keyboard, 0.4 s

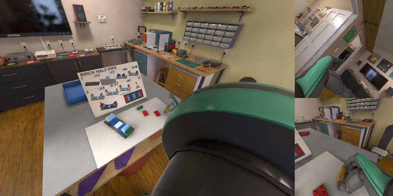R 163 528 551, -51 80 31, 52 0 85, 33, tips 15 14 124, 15 79 125, 7 44 74, -10 40 66, -21 39 60. L -484 128 -273, -31 2 95, 93 22 30, 96, tips 15 12 123, 21 -106 124, 4 -106 125, -13 -107 122, -28 -104 102. Base. Head -51 36. Camera 554, 2 62 79, 100 -4 0

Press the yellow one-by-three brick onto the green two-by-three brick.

R> x21 thumb 1 19 -4 index 2 -19 -4 middle 0 0 -3 ring 0 0 -4 little 1 0 -4
